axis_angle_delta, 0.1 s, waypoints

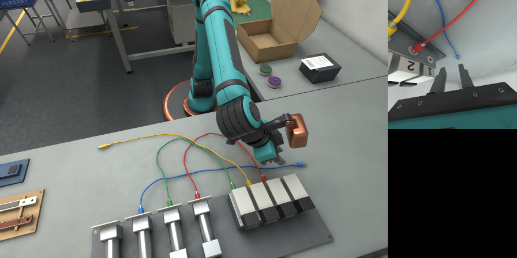R 724 257 95, -1 66 -75, -100 -1 0, 30. Camera 1035 35 625, -60 -6 -80, -7 100 -3

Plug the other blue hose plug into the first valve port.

position: -2.0 6.0 -1.4; rotation: 0.00 0.01 1.00 10.0
